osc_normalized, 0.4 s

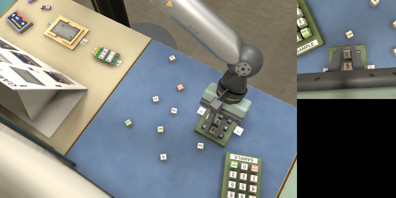R 611 -406 54, 0 -47 -88, -100 0 0, 19. Base. Camera 673 -671 822, -31 29 -90, 83 54 -11

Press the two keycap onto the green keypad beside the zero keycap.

[-0.063, 0.007, 0.108, -0.010, 0.000, -0.073, 0.66, 0.000, 0.000, 0.000]
